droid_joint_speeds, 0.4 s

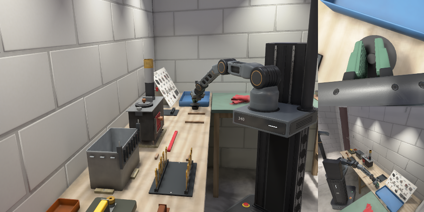R joints 106 79 45 -22 12 -154, -160 -707 75, -27 -64 -72, -92 38 0, 16. Torso joints 585. Base. Camera 1355 753 594, -60 -76 -26, -78 63 -4

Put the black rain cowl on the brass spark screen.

[0.00, -0.17, 0.14, 0.04, 0.02, -0.04, 0.93, 0.000, 0.000, 0.000, 0.000]
